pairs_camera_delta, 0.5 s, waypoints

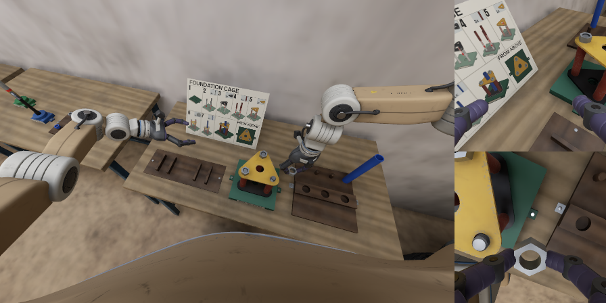R 243 72 627, 0 54 84, 100 -7 5, 23, tips 0 -20 144, 0 20 144. L -153 -76 668, 81 0 59, 37 78 -50, 83, tips 0 50 146, 0 -50 146. Base. Head -5 57. Camera 774, 0 -54 -84

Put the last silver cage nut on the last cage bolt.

R: position x=-51 y=+12 z=-1 rotation rx=+0.0 ry=-23.8 rz=-37.4 grip=-15 thumb thumb_x=+0 thumb_y=+26 thumb_z=-12 index index_x=+0 index_y=-36 index_z=-19 | L: position x=+1 y=+0 z=+0 grip=-1 thumb thumb_x=+0 thumb_y=+0 thumb_z=+0 index index_x=+0 index_y=+0 index_z=+0 | base forward=+0 left=+0 turn_left=+0.0 | head pan=+0.0 tilt=-0.1
